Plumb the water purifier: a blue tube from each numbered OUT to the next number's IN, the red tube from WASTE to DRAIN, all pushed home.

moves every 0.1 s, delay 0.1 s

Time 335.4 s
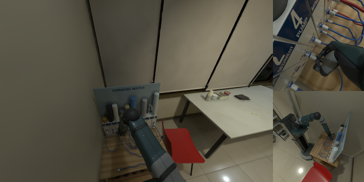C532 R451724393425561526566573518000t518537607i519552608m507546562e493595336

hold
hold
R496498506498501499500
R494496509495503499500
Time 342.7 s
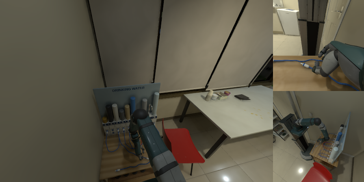C532 R515729344552584487476500403008t517530606i518564608m506544574e505605345

R512525499501503502500
R512524499501503502500
R510522500501502502500
R506518500
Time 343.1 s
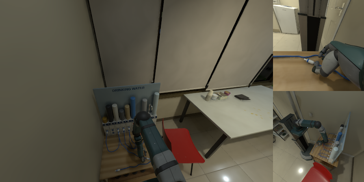C532 R520740344549586486472500404008t517530606i518564608m506544574e510614348

R503515499
R501511500
R501508500
R500504500
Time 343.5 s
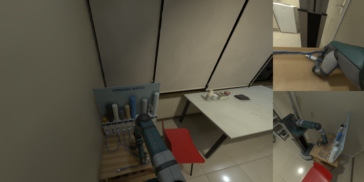C532 R522745344548586485472500404008t517530606i518564608m506544574e511620349

hold
R500504500500500500500t500503499i500497499m500500499
Rt500507498i501494498m500500497
Rt500510496i501491496
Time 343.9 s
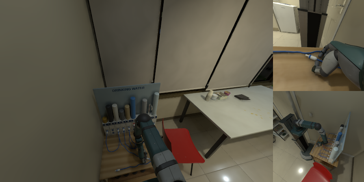C532 R522746344548587486472500404007t518531605i518563606m506544574e511620349

Rt500508498i501493498m500500497
Rt500508498i501493498m500500497
Rt500508497i501493498m500500497
R500500499t500508497i501492497m500500497
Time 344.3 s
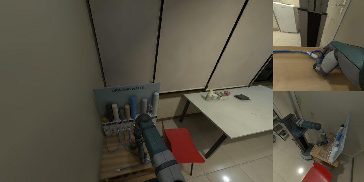C532 R522746344548587486472500404000t519539603i519557604m506544570e511620349

R500496500t500508496i501491497m500500497
R500489500501501499500t501509496i502491496m500500497
R500479500502502498500t500507497i501492497m500500497
R499472499503505496500t500504499i501495499m500500497
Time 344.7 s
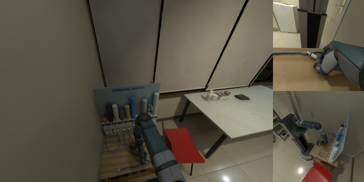C532 R522743344549586486471501404000t519540604i519556606m506544566e511618349

R496466498507510490500i500496499
R490463495512516484500t500506498i501494498m500501498
R481464490518522479500t500508496i501492496
R473466487522527476500t501510495i502490495
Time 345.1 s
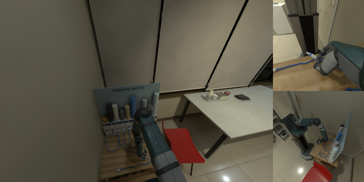C532 R520730343558580488459516410000t518539605i519556607m506544563e509603345

R469467488523530477500t501511494i502489494
R468471490523532480500t501513493i502488493
R466482491523533483500t501513492
R462492493523535486500i500487492
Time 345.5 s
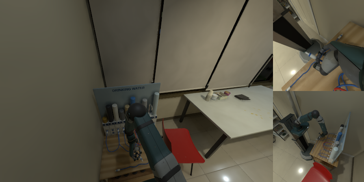C532 R505714337577561481439563452000t520540606i522555607m506545563e500586335

R461498495522537488500t499511493i499489494
R461499499521538491500t499509495i499491495m500500501
R461500502520539494500t500508495m500500502
R462500505519540496500i500492495
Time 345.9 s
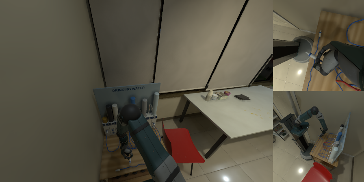C532 R487713334571558459440580510000t519540606i520555608m506545563e493581327

R463500508517541498500t500508495m500500502
R464499512516542500500t500509495i501491495
R465499515514543502500
R468499517513543503500t501510494
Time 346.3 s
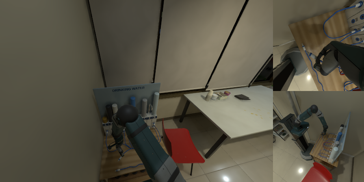C532 R470713337540569440465572559000t518540606i519555608m506545565e489578322

R470500520511542504500i502490494
R471500524510543506500t501511494i502489494
R473500527509543507500t501512493m500500499
R476500530507543508500i502488493
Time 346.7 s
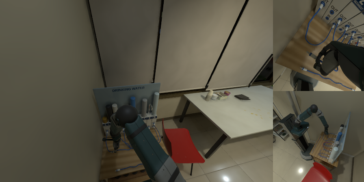C532 R457714345501579439501561579000t518540606i519555608m506545565e489578321

R479501532506543509500
R481501535505543511500
R483503537505543512500t501513492
R486510538503542513500i502487492m500500499
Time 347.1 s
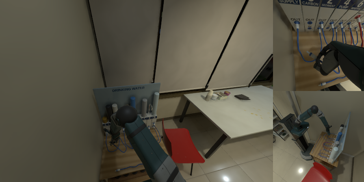C532 R444714361452580465546558567000t518540606i519555608m506545564e488580323

R489521538502542514500t502514491
R492531536501540515500
R495536528501535514500t501514491
R497536520500529513500
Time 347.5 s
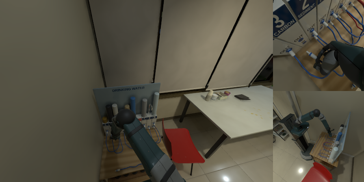C532 R438723378427568504565568534000t519540606i520555608m506545563e486591328

R499533512500521510500
R501526508500513507500
R500516508500507503500m500501499
R500506508500503501500t500510495i500491495
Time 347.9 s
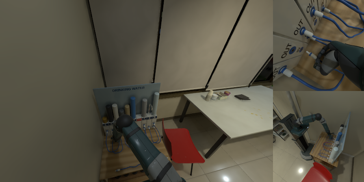C532 R437736384423558525563576516000t519540606i520555608m506545563e484605332

R500502505t500506497i500494497
hold
R499500500t501507496i502493496
Rt501508495
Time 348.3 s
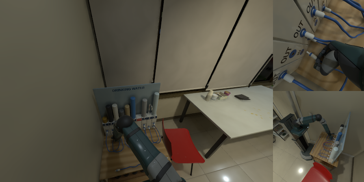C532 R437737386423558526563576515000t518540607i519555608m506546562e484607333

Rt501510494i502490494
R498500500500499500500i501491494
R498499501500497499500t499507496i499494496m500499502
R498499503501496498500t498504498i497497498m500499503
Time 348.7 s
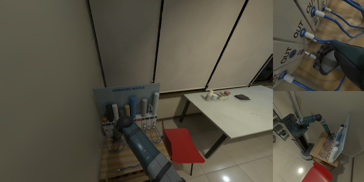C532 R437737386423558526563576515000t520540607i523554608m506546562e484607333

R499499503501495498500m500499505
R499499502500494497500i500495498m500499504
R498498503500494497500t500505497i501495497
R498498504500495498500t500506497i501494497
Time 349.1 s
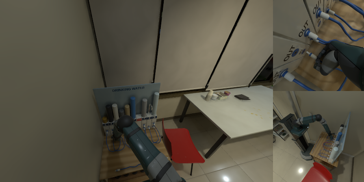C532 R437736387423561521564574520000t518540607i519555608m506544567e485607333

R498498503501495498500
R498499503t500507496i501493496
R498499502500497499500
Rt501508495i502492495
